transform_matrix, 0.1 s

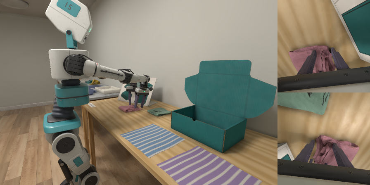R 569 -16 30, -16 17 -97, -98 -12 14, 66. L 567 83 30, -15 -18 -97, 99 -10 -13, 53. Base. Camera -80 -1043 405, 52 83 -20, 84 -54 0
right matrix: 0.091 -0.983 -0.161 0.569 -0.979 -0.118 0.168 -0.016 -0.184 0.143 -0.972 0.030; gripper: 0.066
left matrix: 0.073 0.986 -0.148 0.567 0.979 -0.098 -0.176 0.083 -0.188 -0.132 -0.973 0.030; gripper: 0.053
base: 0.000 0.000 0.000

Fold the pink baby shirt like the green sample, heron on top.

right matrix: 0.091 -0.983 -0.161 0.570 -0.979 -0.118 0.168 -0.015 -0.184 0.142 -0.973 0.025
left matrix: 0.072 0.986 -0.151 0.567 0.979 -0.099 -0.178 0.083 -0.190 -0.135 -0.972 0.025
